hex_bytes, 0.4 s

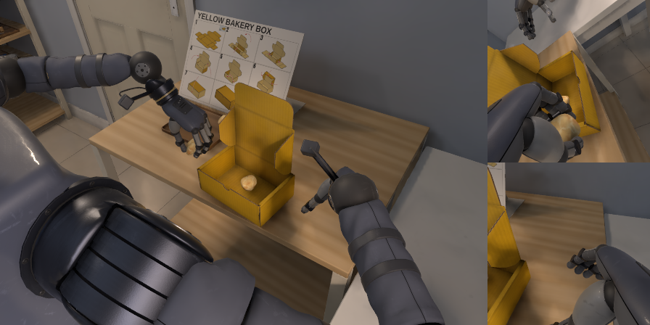R 136 590 555, -39 85 36, 69 2 72, 84, tips 14 -2 124, 21 96 125, 4 96 125, -12 97 122, -27 97 106. L -161 592 727, -3 100 2, -89 -4 45, 23, tips 16 -29 124, 21 -66 125, 4 -68 125, -13 -67 122, -27 -66 109. Base. Camera 1500, -3 66 75, 100 5 0

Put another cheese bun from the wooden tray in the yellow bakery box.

80080080080080080021580080080080080080080080080080080080080080080088F38883E7F9807807C9D7FC8048058008008008008008008008008007FA80E800800800800
